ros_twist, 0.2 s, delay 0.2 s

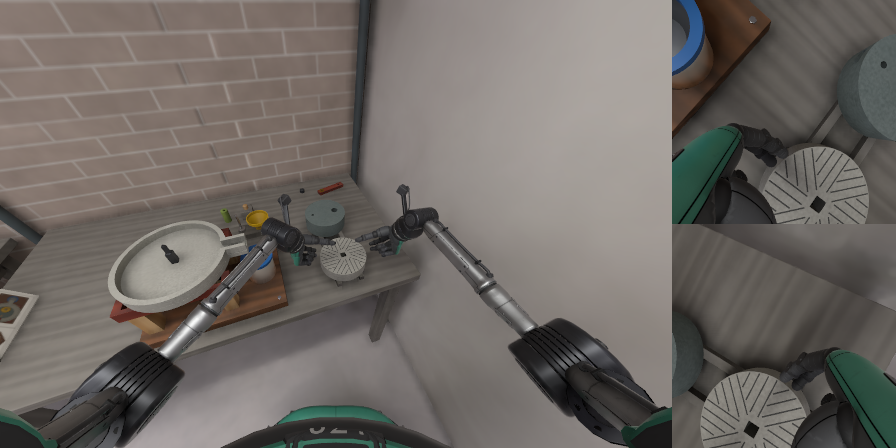R 573 -99 127, 11 83 -55, 38 -54 -75, 84, tips 15 -3 124, 24 97 125, 6 97 125, -10 40 66, -21 39 59. L 552 45 127, 32 -77 -55, -22 -62 75, 84, tips 15 3 124, 24 -96 125, 6 -96 125, -10 -40 66, -22 -39 60. Base. Head 0 42. Camera 102 0 676, 71 0 -70, 0 -100 0

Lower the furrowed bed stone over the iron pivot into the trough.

right_twist: {linear: {x: 0.000, y: 0.000, z: 0.000}, angular: {x: 0.00, y: 0.00, z: 0.00}}
right_gripper: {position: 0.084}
right_thumb: {thumb_x: 0.000, thumb_y: 0.000, thumb_z: 0.000}
right_index: {index_x: 0.000, index_y: 0.000, index_z: 0.000}
right_middle: {middle_x: 0.000, middle_y: 0.000, middle_z: 0.000}
right_ring: {ring_x: 0.000, ring_y: 0.000, ring_z: 0.000}
right_little: {little_x: 0.000, little_y: 0.000, little_z: 0.000}
left_twist: {linear: {x: 0.000, y: -0.001, z: -0.003}, angular: {x: 0.00, y: 0.00, z: 0.00}}
left_gripper: {position: 0.085}
left_thumb: {thumb_x: 0.000, thumb_y: 0.000, thumb_z: 0.000}
left_index: {index_x: 0.000, index_y: 0.000, index_z: 0.000}
left_middle: {middle_x: 0.000, middle_y: 0.000, middle_z: 0.000}
left_ring: {ring_x: 0.000, ring_y: 0.000, ring_z: 0.000}
left_little: {little_x: 0.000, little_y: 0.000, little_z: 0.000}
cmd_vel: {linear: {x: 0.000, y: 0.000}, angular: {z: 0.00}}
head: {pan: 0.00, tilt: 0.00}
